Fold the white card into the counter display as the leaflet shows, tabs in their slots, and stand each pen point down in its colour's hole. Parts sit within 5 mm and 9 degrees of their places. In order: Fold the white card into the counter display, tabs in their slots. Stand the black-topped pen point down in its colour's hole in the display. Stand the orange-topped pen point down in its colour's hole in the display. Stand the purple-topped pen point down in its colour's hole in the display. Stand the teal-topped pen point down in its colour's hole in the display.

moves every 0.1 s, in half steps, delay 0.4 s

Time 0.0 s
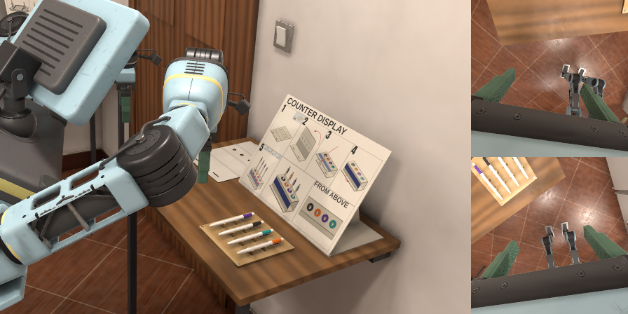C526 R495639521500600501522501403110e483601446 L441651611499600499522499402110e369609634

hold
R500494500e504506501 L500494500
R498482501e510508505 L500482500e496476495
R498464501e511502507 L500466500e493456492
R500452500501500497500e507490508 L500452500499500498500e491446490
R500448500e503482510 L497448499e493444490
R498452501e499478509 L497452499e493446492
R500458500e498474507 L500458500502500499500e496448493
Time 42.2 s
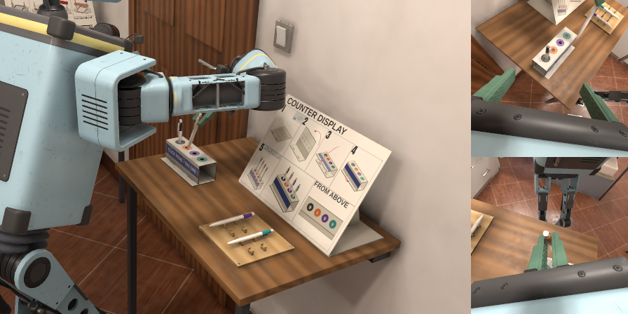C526 R487661634438563452424470558010e530615584 L447660678563571468454501411110e345657686

R493524546497504497500
R497518530
R498508513
R499504503
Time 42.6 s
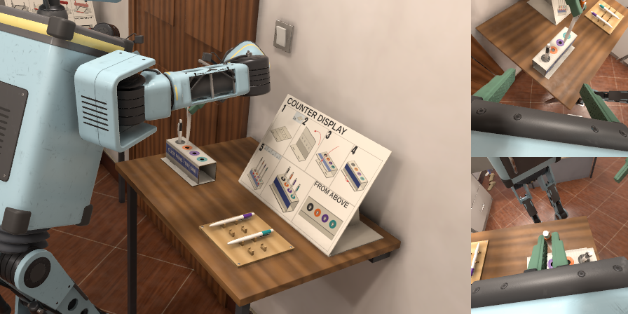C526 R481661652435561456443498582010e521613600 L447660678563571468454501411110e345657686

hold
hold
R503504501
R504510501499500503500
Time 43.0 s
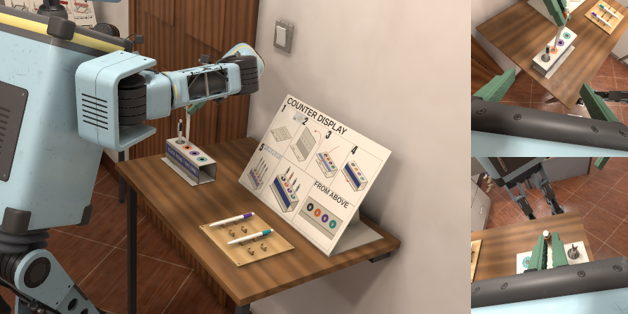C526 R480665659435561456444500583010e515616607 L447660678563571468454501411110e345657686

R504522501
R503536501499500503500
R501548502
R500554500
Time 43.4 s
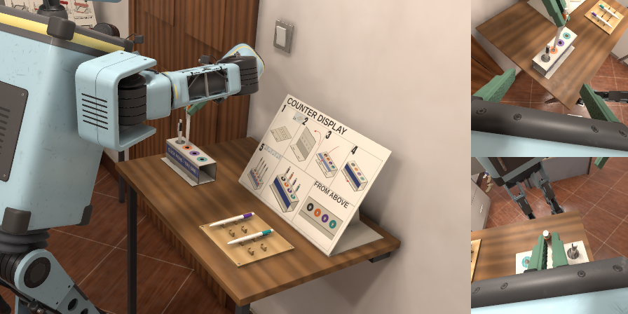C526 R480665659435562456444500583010e515617607 L447660678563571468454501411110e345657686

R499554498
R497552499
R497538499
R500520500
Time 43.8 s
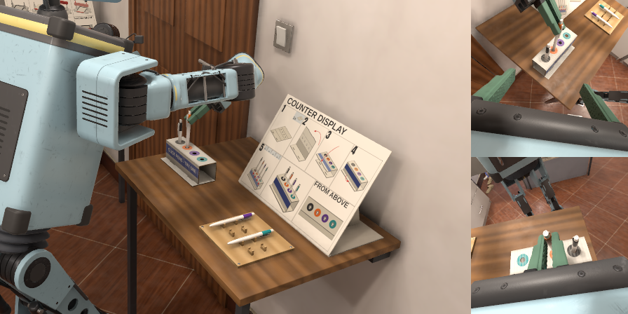C526 R481674659433560455444500583010e513621609 L447660678563571468454501411110e345657686

hold
hold
hold
hold
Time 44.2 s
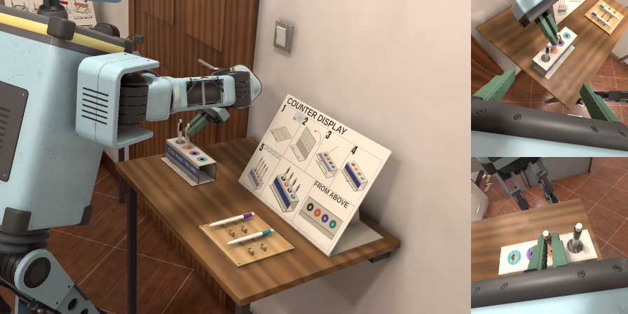C526 R480683659434560455444500583010e512627610 L447660678563571468454501411110e345657686

R500502500500500500521
hold
hold
hold
hold
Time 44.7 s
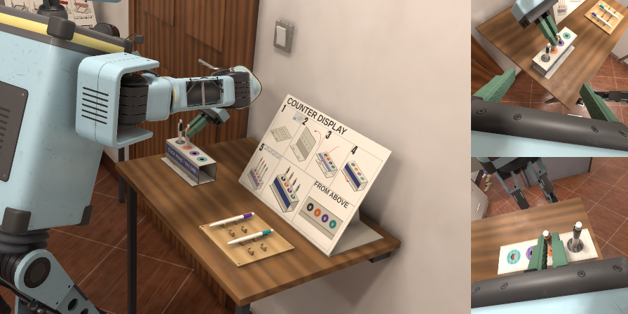C526 R480683659434560455444500583010e511628610 L447660678563571468454501411110e345657686

hold
R505492503
R511480507
R521462512503500501500
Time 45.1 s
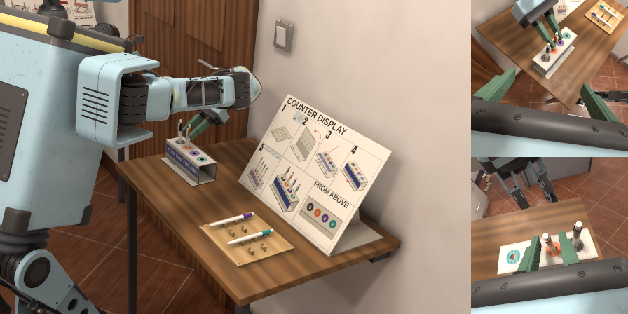C526 R481684659434560455444500583031e511628610 L447660678563571468454501411110e345657686

R533444517503498503500
R536446501511488507500
R529462472523472514500
R522480443532460523500
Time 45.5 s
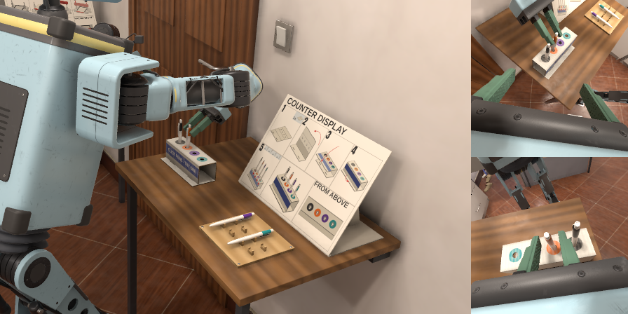C526 R482682660433560455444500583031e511627610 L447660678563571468454501411110e345657686

R517492426540452527500
R516498417545448530500e556490426
R515498416546446532500
R514500418545446530500
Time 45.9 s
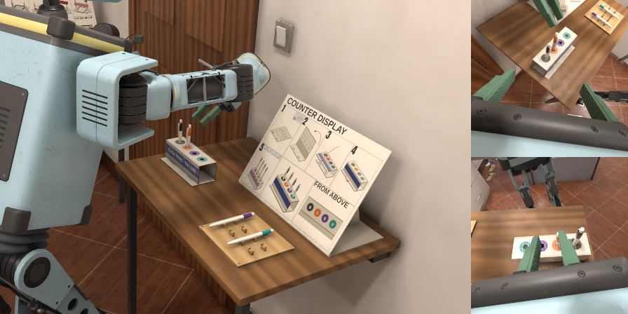C526 R489671657435560454434485573031e513622609 L447660678563571468454501411110e345657686

R514502418545448530500
R514500418545448530500
R516502417545446530500
R519504421545446530500
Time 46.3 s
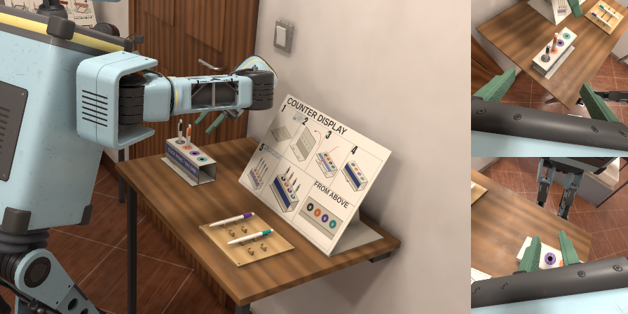C526 R492670640441563450420450533031e525620594 L447660678563571468454501411110e345657686

R525508427544448532500
R533514433544446532500
R542518439545446530500e510502430
R547522443545446530500e507498429
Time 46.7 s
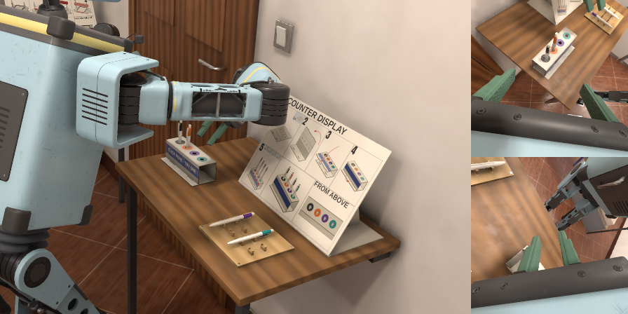C526 R495671624446568450427433487031e533622576 L447660678563571468454501411110e345657686

R550524447545448530500
R550526447546446532500
R550526445546446532500
R550526447545446530500
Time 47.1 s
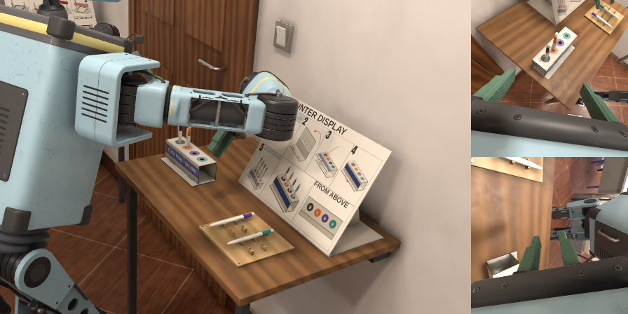C526 R502674609450573453458432440031e536623559 L447660678563571468454501411110e345657686

R550524447547446529500
R549526449544448528500
R545530450542452527500
R536542461532462521500
